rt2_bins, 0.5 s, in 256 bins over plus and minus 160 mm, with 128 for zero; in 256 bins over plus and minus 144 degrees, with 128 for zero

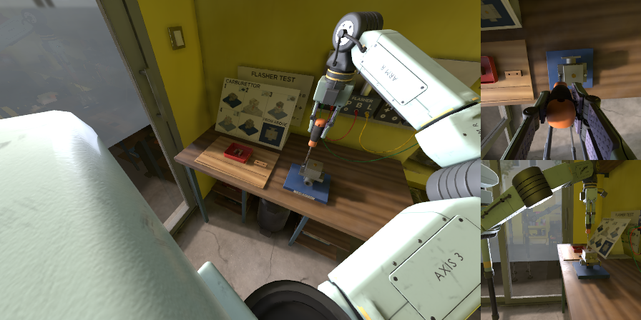R 718 179 1066, 1 0 -100, 21 -98 0, 31. Base. Camera 216 56 1353, 52 50 -69, 69 -73 0

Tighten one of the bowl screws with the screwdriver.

0 127 130 128 128 128 185 209 128 128 128
